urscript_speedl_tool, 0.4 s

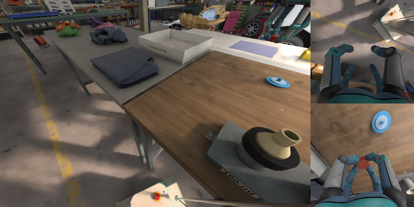R 385 91 381, 0 100 0, -31 0 -95, 21, tips 0 -15 122, 17 0 123, 0 20 123, -18 0 123. L -453 33 38, 0 100 0, 93 0 36, 58, tips 0 35 123, 35 0 123, 0 -36 123, -36 0 123. Base. Head -21 46. Camera 249, 0 72 69, 100 0 0

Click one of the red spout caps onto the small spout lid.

speedl(in_tool([0.000, 0.003, -0.002, 0.00, 0.00, 0.00]), a=5) # right
rq_move(243) # right
set_thumb([0.000, 0.000, 0.000]) # right
set_index([0.000, 0.000, 0.000]) # right
set_middle([0.000, 0.000, 0.000]) # right
set_ring([0.000, 0.000, 0.000]) # right
speedl(in_tool([-0.005, -0.001, -0.001, 0.00, 0.00, 0.00]), a=5) # left
rq_move(138) # left
set_thumb([0.000, 0.000, 0.000]) # left
set_index([0.000, 0.000, 0.000]) # left
set_middle([0.000, 0.000, 0.000]) # left
set_ring([0.000, 0.000, 0.000]) # left
set_base([-0.194, -0.015, 0.172])
set_head([0.00, 0.00])
